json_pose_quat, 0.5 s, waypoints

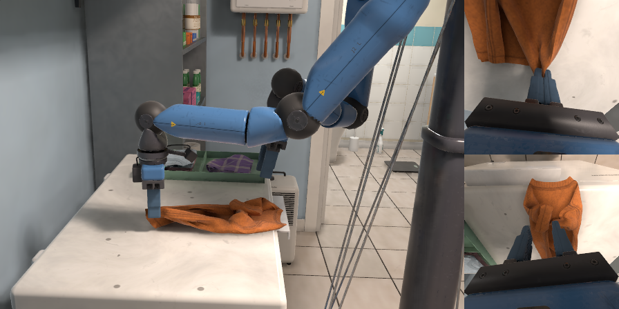R 344 20 126, 20 0 -98, -17 99 -4, 38. L 602 142 54, 0 0 -100, -18 98 0, 4. Base. Camera 394 1151 502, 3 -96 -29, -100 -4 2
{"right": {"position": [0.344, 0.020, 0.126], "rotation": [0.100, -0.086, 0.991, -0.009], "gripper": 0.038}, "left": {"position": [0.602, 0.142, 0.054], "rotation": [0.000, 0.093, -0.996, -0.001], "gripper": 0.004}, "base": [0.000, 0.000, 0.000]}

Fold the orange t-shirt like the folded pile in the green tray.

{"left": {"position": [0.615, 0.135, 0.055], "rotation": [0.001, 0.073, -0.997, -0.002], "gripper": 0.001}}
